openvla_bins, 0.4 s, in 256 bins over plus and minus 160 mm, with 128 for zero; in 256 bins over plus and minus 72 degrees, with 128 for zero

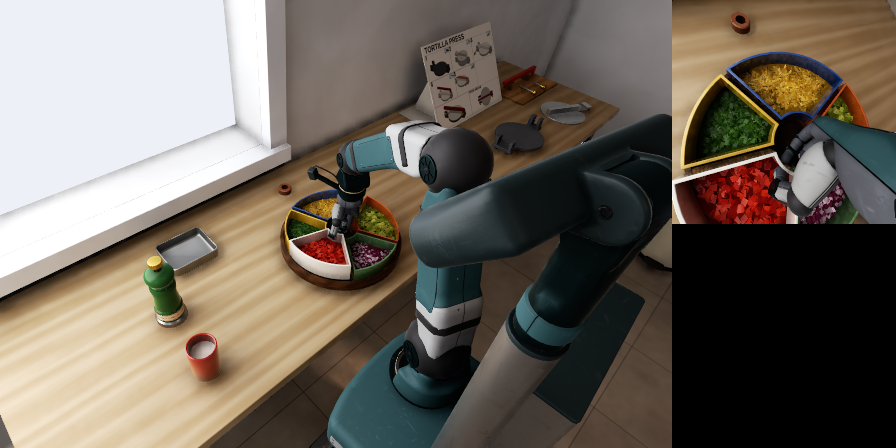R -3 42 1090, -32 94 15, 31 -5 95, 1, tips 18 34 107, 19 55 106, 6 45 63. Camera 1645, 7 -72 -69

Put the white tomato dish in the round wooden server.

127 135 135 128 128 128 1 128 128 128 128 128 129 128 128 128
